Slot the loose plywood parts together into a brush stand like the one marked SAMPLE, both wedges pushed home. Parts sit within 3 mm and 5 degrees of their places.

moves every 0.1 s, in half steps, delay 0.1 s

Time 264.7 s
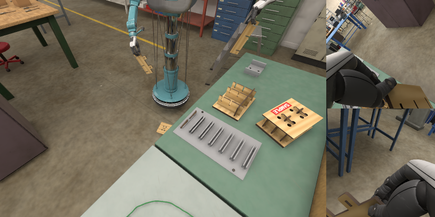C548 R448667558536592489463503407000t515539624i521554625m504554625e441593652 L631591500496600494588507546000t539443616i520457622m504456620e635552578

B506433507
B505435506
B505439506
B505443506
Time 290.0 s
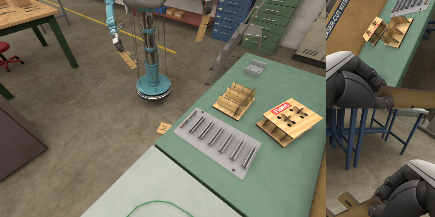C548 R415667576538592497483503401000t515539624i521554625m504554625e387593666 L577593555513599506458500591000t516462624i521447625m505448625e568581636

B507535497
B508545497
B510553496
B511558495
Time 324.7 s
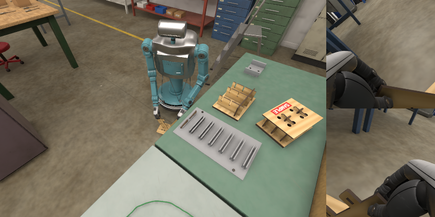C548 R487848531534592483460498408000t516539624i522554625m505554625e472743597 L539835514486599497552510585000t515462624i521446625m504447625e599741571

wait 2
R499500496502500499500 L499502504499500502500
R498500492504500499500 L500506508495498504500
R495500491506500498500 L500510515493498504500t499482493i500512495
R495502489506500498500 L499512519492496507500
R495502489506500498500 L499514519492496507500
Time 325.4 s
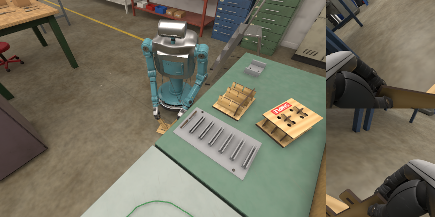C548 R487848530535592485460500408000t516539624i522554625m505554625e472743597 L539836515484599494551514585000t515462624i521446625m504447625e595741575

R495502489506500498500 L500516521492496507500i498510496
R495502489506500498500 L500514521491498505500
R497502488508500498500 L500514521491498505500
R497502490507500496500 L499514517492496507500
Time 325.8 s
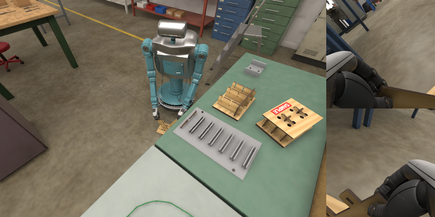C548 R485848527536592488460504409000t516539624i522554625m505554625e471743594 L539839519480597487548521585000t515462624i522446625m504447625e586741580

R498502492 L499514513493496506500t501482493i499511495
R496502495502500499500 L498516509495498504500
R499500498 L499516504495500504500
L499514502e499508473
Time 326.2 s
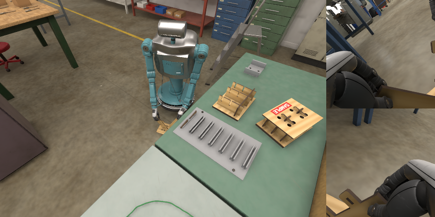C548 R485848526538592492460508409000t516539624i522554625m505554625e469743592 L539842522476595482546528585000t515462624i521447625m504447625e580741579

L500512500499500502500
hold
L500502500
L501500502501500502500
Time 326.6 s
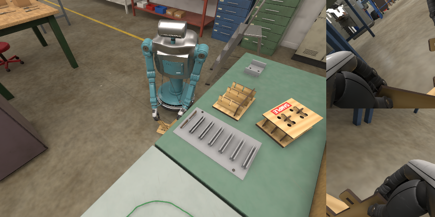C548 R485848526538592492460508409000t516539624i522554625m505554625e469743592 L538844522475595480545530584000t515462624i521447625m504447625e579742575

hold
hold
L498502501
Rt502521492i498488495 L496504501498496501500
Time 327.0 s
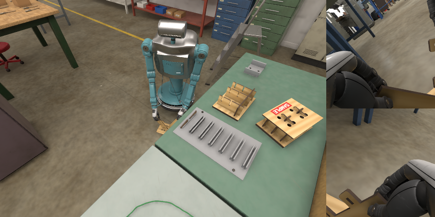C548 R485848526538592492460508409000t516539624i522554625m505554625e469743592 L539844523474594480545530584000t515462624i521447625m504447625e579742575

L494504502498494501500
L496504501500494500500
L496504501500496500500e497502490
L496502501498496501500e499502490
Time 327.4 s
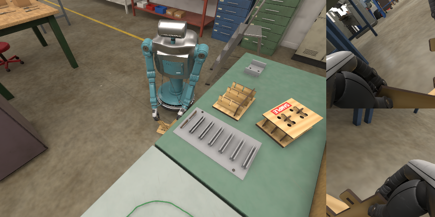C548 R485848526538592492460508409000t516539624i520554625m505554626e469743592 L538845523474594479542531585000t515462624i521447625m504447625e577742573

L498502501e500502494
Le499502498
hold
hold
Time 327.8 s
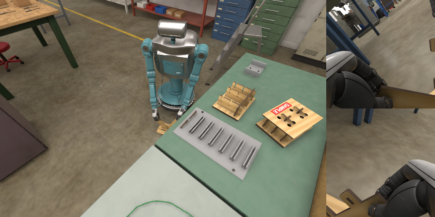C548 R485848526538592492460508409000t516539624i520554625m505554626e469743593 L537846523474594477541532586000t515462624i521447625m504447625e577742572

hold
L502502499
L504504501
Lt502482493
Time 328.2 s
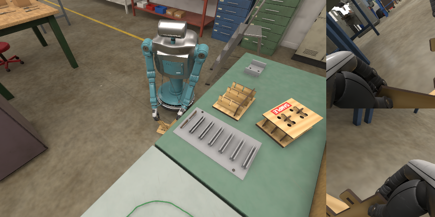C548 R485848526538592492460508409000t516539624i520554625m505554626e469743593 L537846523474594477541532586000t515462624i521447625m504447625e577742572

L502502499
L502502499
Le508502491
L500502500
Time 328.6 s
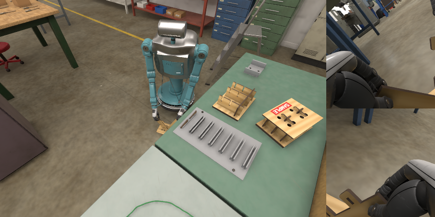C548 R485848526538592492460508409000t516539624i520554625m505554626e469743593 L538846523474594477541532586000t515462624i521447625m504447625e577742570

hold
L498502501
L500502500
L500502500
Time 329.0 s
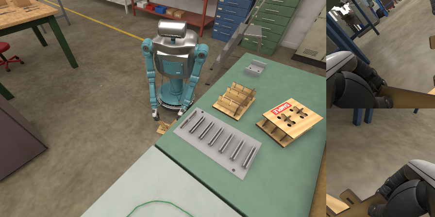C548 R485848526538592492460508409000t516539624i520554625m505554626e469743592 L538847523475594477541532586000t515462624i521447625m504447625e577743569

hold
L500502500e506502492
hold
L500504500
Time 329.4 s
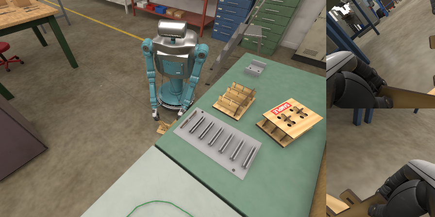C548 R485848526538592492460508409000t516539624i520554625m505554626e469743592 L538847523474594477540532586000t515462624i521447625m504447625e577743567

hold
R500500500 L500498500
hold
L500500500
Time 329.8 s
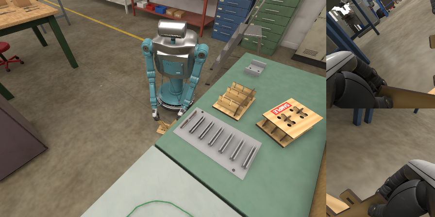C548 R485848526538592492460508409000t516539624i520554625m505554626e469743592 L538847523474594477540532586000t515462624i521447625m504447625e578743567

hold
hold
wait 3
L501500502
L501500504
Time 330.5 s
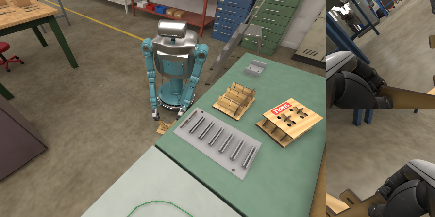C548 R485848526538592492460508409000t516539624i520554625m505554626e469743593 L538847523474594477541532586000t515462624i521447625m504447625e578743567

L502500506
hold
L502502501
Rt501520492m499491495 L502502499502500499500e508502493
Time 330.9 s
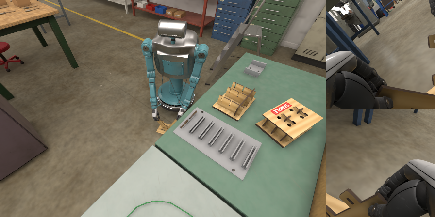C548 R485848526538592492460508409000t516539624i520554625m505554626e469743593 L538847524474594477541532586000t515462624i521447625m504447625e578743567

L499500496e512500499
L496498493504500499500
Rt502520492m501493496 L495498491506500498500
L497498488508502498500
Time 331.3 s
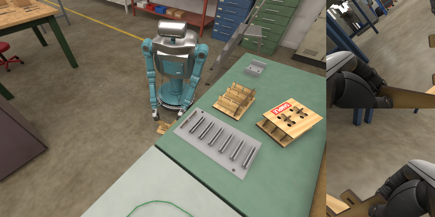C548 R485848526538592492460508409000t515539624i520554625m503554625e469743592 L538847523475595479541530586000t515462624i521447625m504447625e580743567

L497498490508502498500t503482493m501509495
L495498489506500498500
L495498489506500498500
L494498487506500498500
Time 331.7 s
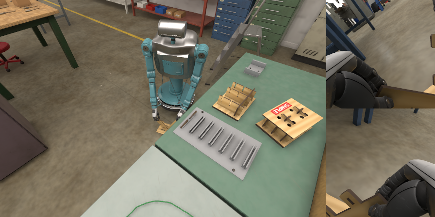C548 R485848526538592492460508409000t515539624i520554625m503554625e469743593 L537847521476596484542525587000t516462624i522446625m504448624e581743569

L497498488505500496500
L496498487505502496500
L495498489506502498500
L494498487504500499500
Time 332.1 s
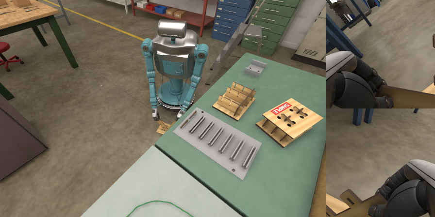C548 R485848526538592492460508409000t515539624i520554625m503554625e469743593 L536847518478597489543520588000t516462624i522446625m504448624e582743569

L495500489506500498500
L495500489506500498500
L497500488505500496500
L495500489
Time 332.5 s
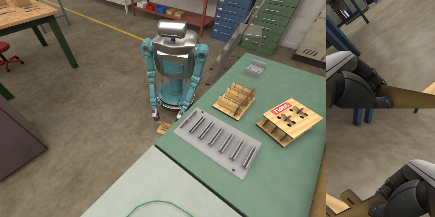C548 R485848526538592492460508409000t515539624i520554625m503554625e469743593 L535847516480598493543516589000t516462624i522446625m504448624e582743567

L495500491504500499500
hold
L499500498502500499500
hold
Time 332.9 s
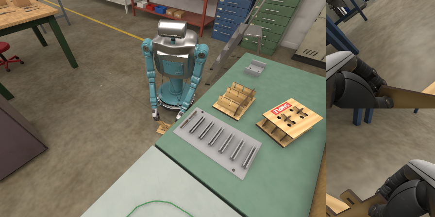C548 R485848526538592492460508409000t515539624i520554625m503554625e469743593 L535847515481598495543513589000t516462624i522446625m504448624e581743566

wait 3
L502502499
hold
L502502499
L500502500
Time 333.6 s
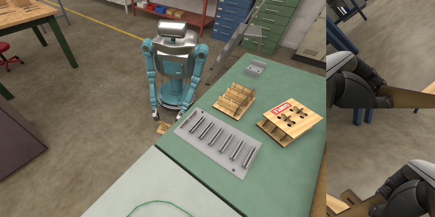C548 R485848526538592492460508409000t515539624i520554625m503554625e469743593 L535847514481598495543513589000t516462624i522446625m504448624e581743566

L500504500
L500500500
hold
hold
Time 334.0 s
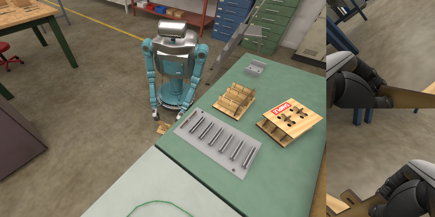C548 R485848526538592492460508409000t515539624i520554625m503554625e469743593 L535847514481598495543513589000t516462624i522447625m504448624e581743565

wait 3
R500500500502500499500 L502500506498500501500
L503500510494500502500
R499500498504500499500 L503502512492500502500
R499500498504500499500 L505502511493500504500
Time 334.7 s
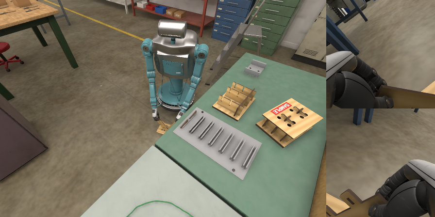C548 R485848526538592492460509409000t515539624i520554625m503554625e469743593 L535847515480598493543515589000t516462624i522446625m504448624e581743566

R499500498504500499500 L506502513495500504500
R499500498504500499500 L506502513494500502500t501481493m501508496
R499500498504500499500 L503502512492500502500
R499500498504500499500 L505502511493500504500
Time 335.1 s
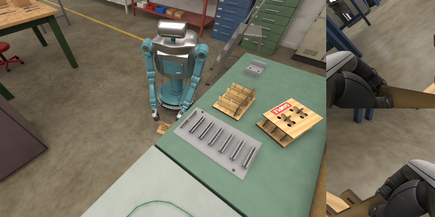C548 R485848525539592495460512409000t515539624i520554625m503555625e469743592 L536848518478597489543520588000t516462624i522446625m504448624e581743567

R498500499505500496500t501520492m501492496 L502502508493500504500
R498500499505500496500 L501500504492500502500
R498500499506500498500 L499500502492500502500
R499500498506500498500 L501500502493500504500
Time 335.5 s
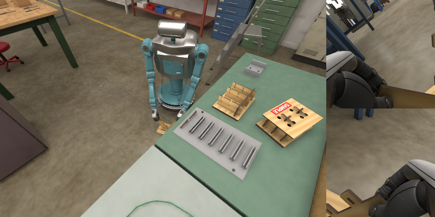C548 R485848525541591498460516410001t514539624i520554625m504555625e468743591 L537848519476596483543526587000t516462624i522446625m504447625e580743566

R499500496506500498500 L501500502495500504500
R498500499506500498500 L500502500494500502500
R499500498506500498500
hold
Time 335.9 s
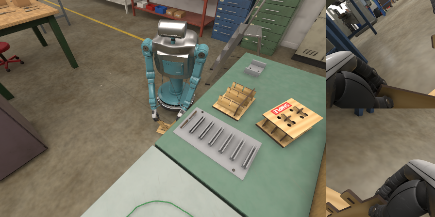C548 R484848525542591502461520410001t514539624i520554625m504555625e468743590 L537848519474594479542531585000t516462624i522446625m504447625e578743563

R500500500504500499500
hold
hold
R499500498 L501500502
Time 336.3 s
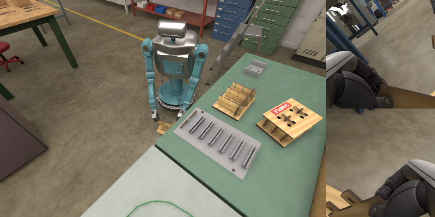C548 R484848525543590504461522411001t514539624i520554625m504555625e468743590 L537848519474594478542531585000t516462624i522446625m504447625e577743562

R499500496501500498500 L503500503
R499498496503500497500 L502500501499500502500
R497498497506500498500 L501498502e504500493
R497496497 L501496502e508500500
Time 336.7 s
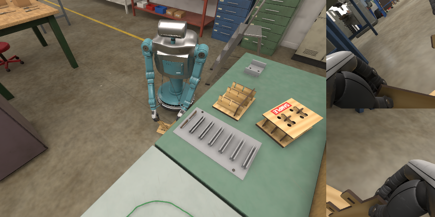C548 R484848525544590505461524411001t514539624i520554625m504555625e467743589 L537848520474594478542531585000t516462624i522446625m504447625e578743562

R499494496502500499500 L503496503498498501500e508500506
R500494500 L501494502496498501500e504500505
R500494500 L501494502496500501500e504500507
R500494500 L501494502494502502500e504500507
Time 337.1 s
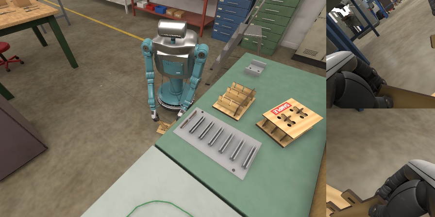C548 R484847524544590506461525412001t514539624i520554625m504555625e467743589 L537847520473593477541533585000t516462624i522446625m504447625e579743563

R500494500 L501494502e504500507
R501492502 L501492502497500503500e510500512
R500490500 L500490500e514498519
R500490500 L500490500e517498522
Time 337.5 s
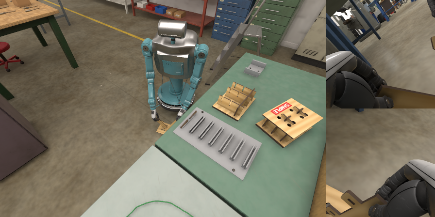C548 R484846524544590506461526412001t514539624i520554625m504554625e468743591 L537846520472593474541536584000t516462624i522446625m504447625e580743564

R499488498 L500488500e517498522
R500488500 L500488500e516496520
R500490500 L500488500e514496521
R500490500 L500488500e514496519
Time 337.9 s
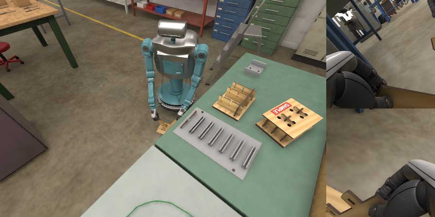C548 R484843524544590506461526412001t514539624i520554625m504554625e468743594 L537843520472592474541536584000t516462624i522446625m504447625e584743569

R500488500 L501488502e513496517
R501488502 L500488500
R500490500 L500490500
hold
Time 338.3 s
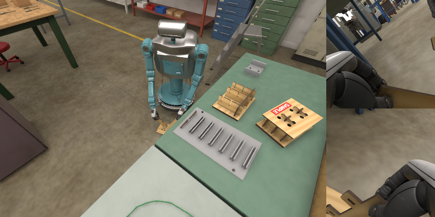C548 R484841524544590507461526412001t514539624i520554625m504554625e469743596 L537841520472592474541536584000t516462624i522446625m504447625e586742573

R500498500
hold
hold
R501504498 L501502502
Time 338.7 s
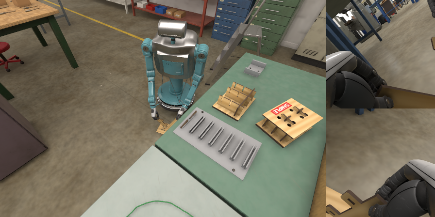C548 R484840524544590506461526412001t514539624i520554625m504554625e469743597 L537840520472592474541536584000t516462624i522446625m504447625e587742573

R503508495 L501508504501500498500
R504510493 L502512506503502497500
R504512491499498498500 L502512506
R504512493 L502512506501502498500
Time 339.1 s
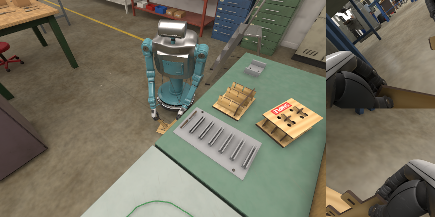C548 R484842523544589506461526412001t514539624i520554625m504554625e469743594 L537842521473593475542535584000t516462624i522446625m504447625e586742573

R502512491 L499512504501502498500
R504512493 L501510504503502497500
R504512491498498501500 L501510504
R504512493
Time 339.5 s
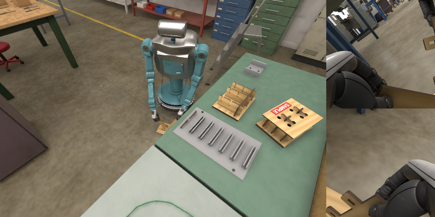C548 R485844522545589507462526411000t514539624i520554625m504554625e468743590 L538844522474593476543534584000t516462624i522446625m504447625e585743570

R502510493 L501502502
hold
hold
Lt503481493m501509495
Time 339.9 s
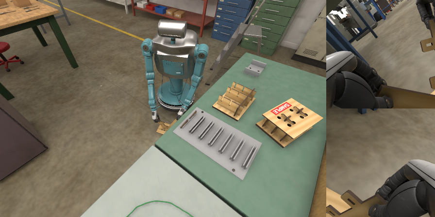C548 R486846520545589506463525411000t514539624i520554625m504554625e467743586 L538845522474594477544533584000t516462624i522446625m504447625e584743570

hold
hold
R502502499
R502504499
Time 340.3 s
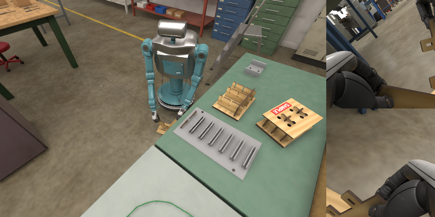C548 R486846520545589506463525411000t514539624i520554625m504554625e468743586 L538845522474594477544533584000t516462624i522446625m505448625e584743570

hold
R500502500
hold
R500502500
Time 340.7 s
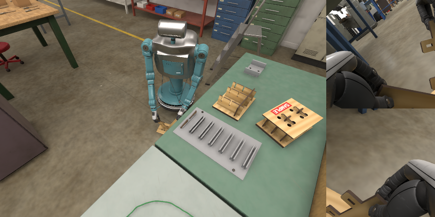C548 R486847520545589507463525411000t514539624i520554625m504554625e468743585 L538845522474594477544533584000t517462624i522446625m506448624e584743570

hold
R500502500
hold
R500500500
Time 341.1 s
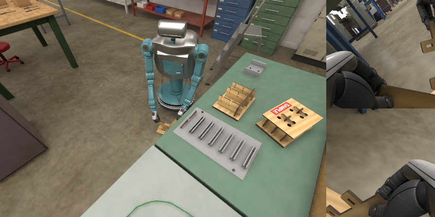C548 R486847520545589506463525411000t514539624i520554625m504554625e467743584 L538845523474594477544533584000t517462624i522446625m506448624e584743570

hold
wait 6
R499500498
R499500496
R498500494
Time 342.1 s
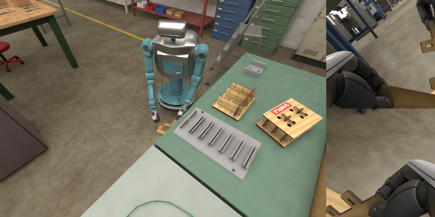C548 R486847520545589507463525411000t514539624i520554625m504554625e467743584 L538845522474594477544533584000t517462624i522446625m506448624e584743570

hold
R499500496
R500502500
R501500502498500501500m501493497
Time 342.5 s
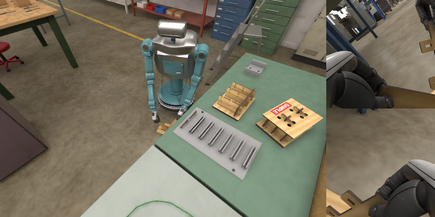C548 R486847519545589506463525411000t514539624i520554625m504554625e467743583 L538845522474594477544533584000t517462624i522446625m506448624e584743570

R502498508496500501500
R503498510494500502500
R505498511492500502500
R505498511492500502500
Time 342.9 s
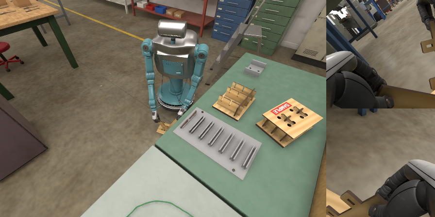C548 R486847520544590504463522410001t514539624i520554625m504555625e468743585 L538845522474594477544533584000t517462624i522446625m506448624e584743570

R506498513494500502500
R505498511494500502500
R505498511494500502500
R505498511494500502500
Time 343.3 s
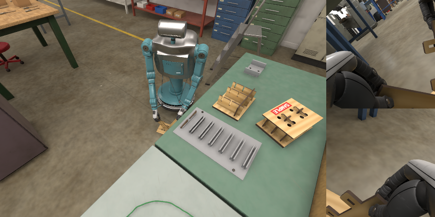C548 R487847523542591500462517409001t514539624i520554625m504555625e469743589 L538845522474594477544533584000t517462624i522446625m506448624e584743570

R505500511495500504500
R505500511495500504500
R505500511494500502500
R503500512494500502500
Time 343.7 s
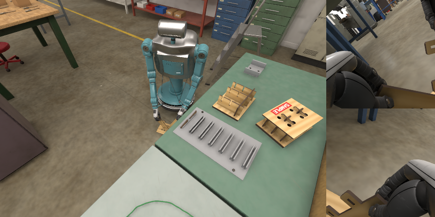C548 R488847525540591496462513408001t514539624i520554625m504555625e471743592 L538845522474594477544533584000t517462624i522446625m506448625e584743570

R501502510
R500502508496500501500
R496502507t503521491
R492502507
